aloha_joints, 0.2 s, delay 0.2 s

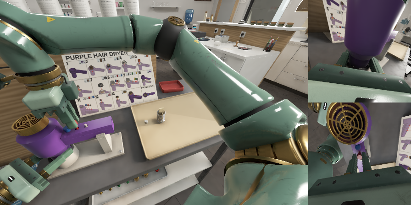R joints 127 15 -94 89 -105 113 -32, 500 -26 173, -1 0 -100, 93 -36 -1, 15. L joints 43 41 -43 114 102 -29 144, 532 43 66, 40 -91 -8, -92 -40 0, 53. Torso joints 206. Base. Head -42 39. Camera 190 -58 410, 58 -52 -62, -67 -75 0
[0.745, 0.722, -0.743, 1.997, 1.781, -0.504, 2.516, 0.48, 2.215, 0.263, -1.639, 1.556, -1.830, 1.970, -0.560, 0.13, 0.206, 0.000, 0.000, 0.000, -0.730, 0.675]

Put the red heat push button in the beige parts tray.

[0.745, 0.723, -0.742, 1.992, 1.796, -0.515, 2.504, 0.40, 2.233, 0.257, -1.637, 1.539, -1.821, 1.987, -0.578, 0.07, 0.206, 0.000, 0.000, 0.000, -0.727, 0.675]
